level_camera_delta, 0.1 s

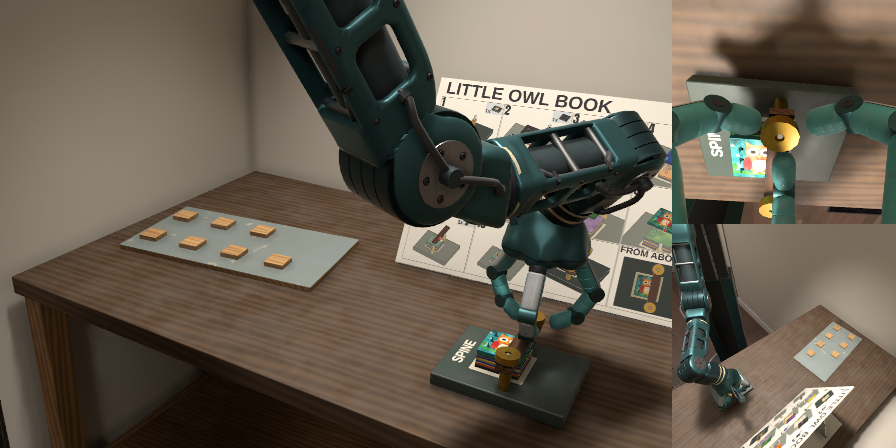R 240 432 715, -2 100 -4, 56 -2 -83, 35, tips 0 -26 137, 22 13 137, -23 13 136. Base. Camera 1330, 1 39 92, 100 -2 0

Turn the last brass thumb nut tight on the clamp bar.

R501500501501502499501t500500500i500500500m500500499 B500500500
